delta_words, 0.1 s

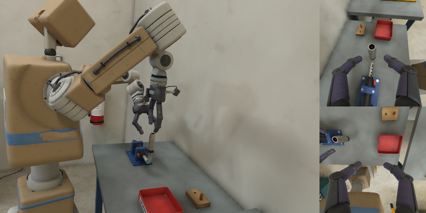R 3 246 793, -1 100 4, 33 4 -94, 53, tips 0 -35 146, 0 35 147. L -17 335 973, 37 71 -60, -85 0 -53, 53, tips 0 35 146, 0 -34 147. Base. Camera 537, 2 22 98, 99 -10 0

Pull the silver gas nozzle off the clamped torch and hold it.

R down 8 near 4 tipnear 2 cw 4 open 1t500499500i500500500 L right 8 down 16 near 9 tipaway 0 open 1t500500500i500499500 B500500500
